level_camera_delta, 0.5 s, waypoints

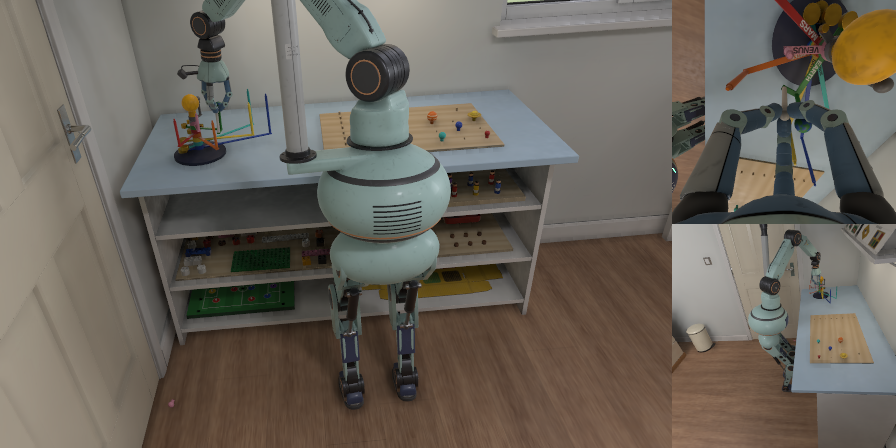R -396 581 1591, -8 100 3, 11 -2 99, 6, tips 0 -11 146, 11 6 145, -9 5 146. Base. Camera 1536, -3 54 84, 100 5 0

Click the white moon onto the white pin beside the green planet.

R497494501498500494505t500520488i476486483m524485481
